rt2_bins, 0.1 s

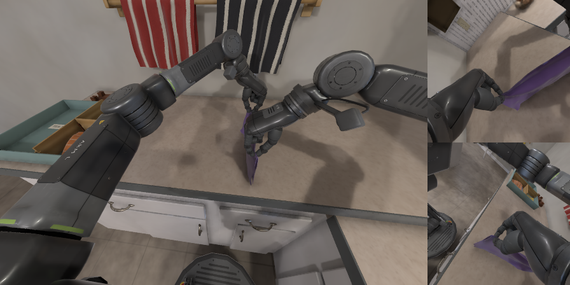R 360 -63 146, -1 0 -100, -2 100 0, 0, tips 16 40 123, 18 54 124, 7 45 63, -10 43 56, -22 41 51. L 576 -61 146, 10 0 -100, -1 100 0, 0, tips 15 -41 124, 16 -56 125, 7 -45 63, -10 -43 56, -22 -42 51. Base. Head 8 42. Camera 93 10 429, 71 10 -69, 14 -99 -1

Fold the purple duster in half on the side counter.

0 128 134 122 128 128 128 255 128 128 128 128 128 128 128 128 128 128 128 128 128 128 128 128 134 122 128 128 128 255 128 128 128 128 128 128 128 128 128 128 128 128 128 128 128 128 128 128 128 128
